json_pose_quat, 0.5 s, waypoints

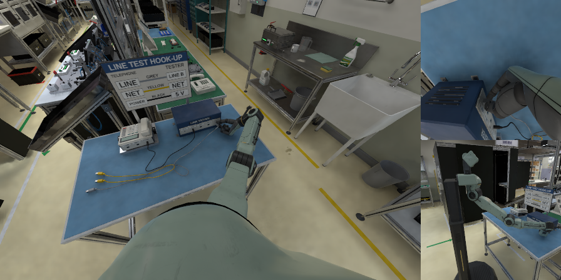R 770 -209 55, 57 81 -11, -14 -3 -99, 0, tips 18 45 148, 22 70 150, 8 54 76, -13 52 68. Base. Head -12 50. Camera 105 -16 716, 63 -13 -77, -20 -98 0
{"arm": {"position": [0.770, -0.209, 0.055], "rotation": [0.646, -0.698, 0.256, -0.171], "gripper": 0.000, "thumb": [0.018, 0.045, 0.148], "index": [0.022, 0.070, 0.150], "middle": [0.008, 0.054, 0.076], "ring": [-0.013, 0.052, 0.068]}, "base": [0.000, 0.000, 0.000], "head": [-0.201, 0.878]}

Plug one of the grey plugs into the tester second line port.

{"arm": {"position": [0.766, -0.210, 0.055], "rotation": [0.648, -0.697, 0.253, -0.174], "thumb": [0.025, 0.074, 0.136], "index": [0.027, 0.038, 0.136]}, "base": [0.000, 0.000, 0.001]}
